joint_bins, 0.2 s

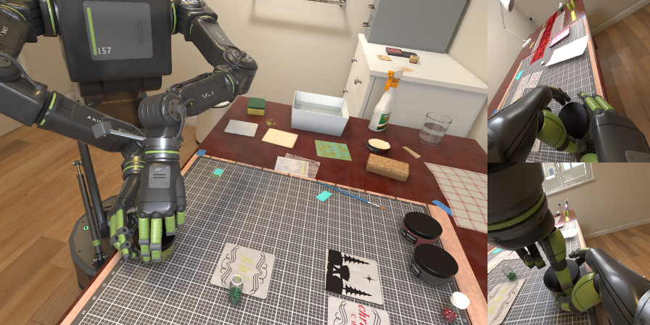R joints 83 15 -123 94 15 -89 -172, 595 -79 21, 78 28 -56, 42 -90 13, 74, tips 16 12 125, 26 112 121, 6 89 126, -9 41 57, -21 40 52. L joints 75 3 -81 64 48 -62 43, 608 -80 43, 1 0 -100, -93 38 -1, 81, tips 16 0 125, 23 -96 126, 6 -96 125, -10 -40 66, -21 -40 59. Torso joints 324. Camera 1027 -185 479, -70 47 -54, 50 86 10

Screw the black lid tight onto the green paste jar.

128 128 128 128 128 128 128 156 128 128 128 128 128 128 128 128 128 128 128 128 128 128 128 129 121 128 126 113 108 165 244 127 129 127 128 128 128 128 128 128 128 128 128 128 128 128 128
